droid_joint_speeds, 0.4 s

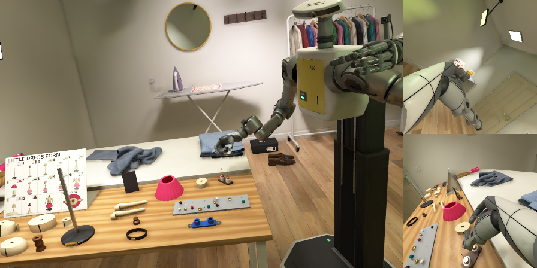R joints -14 46 -35 128 -25 -50 129, 475 -262 881, 54 54 -64, 71 -71 0, 10, tips 17 32 122, 18 70 124, 7 47 81, -11 44 71. L joints -35 56 91 140 -114 67 -70, 328 529 1380, 97 -19 -11, -20 -98 -9, 104, tips 9 10 133, 25 -112 135, 6 -113 135, -11 -113 131. Torso joints 783. Base. Camera 800 1211 1481, -15 -94 -30, -97 20 -13

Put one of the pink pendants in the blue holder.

[-0.06, -0.21, 0.02, -0.43, -0.26, 0.36, 0.12, 0.91, 0.000, 0.000, 0.000, 0.000, 0.000, 0.000, 0.000, 0.000, 0.000, 0.000, 0.000, 0.000, 0.00, -0.01, -0.01, 0.00, 0.00, 0.00, 0.00, 0.00, 0.000, 0.000, 0.000, 0.000, 0.000, 0.000, 0.000, 0.000, 0.000, 0.000, 0.000, 0.000, 0.002, 0.000, 0.000, 0.000]
